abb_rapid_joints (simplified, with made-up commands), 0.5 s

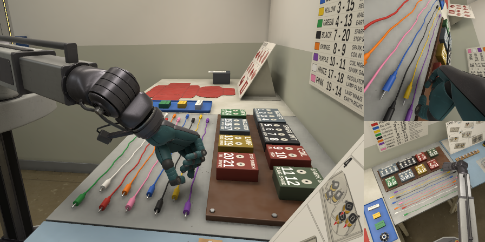R joints 28 87 165 37 -65 -119, 741 -256 31, 47 -32 -83, 37 92 -14, 5, tips 17 30 104, 18 66 105, 7 36 87, -9 31 79, -18 32 71. Torso joints 609. Base. Camera 829 -736 314, -20 93 -30, 98 20 -2
MoveAbsJ [27.7,86.6,164.6,36.9,-64.5,-119.0], v10, fine, tool0;
g_MoveTo 5.5;
Set_thumb [17.2,30.3,104.3];
Set_index [18.1,65.6,104.9];
Set_middle [6.7,36.0,86.8];
Set_ring [-8.8,31.2,78.5];
Set_little [-18.4,32.2,70.5];
Set_torso [608.7];
Set_base [0.0,0.0,0.0];

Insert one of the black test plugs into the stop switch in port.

MoveAbsJ [23.5,88.1,158.3,16.1,-60.4,-92.8], v200, fine, tool0;
g_MoveTo 5.6;
Set_thumb [17.3,30.9,103.7];
Set_index [17.8,66.0,105.2];
Set_middle [6.1,36.1,86.9];
Set_ring [-8.9,30.9,78.3];
Set_little [-17.7,32.5,70.8];
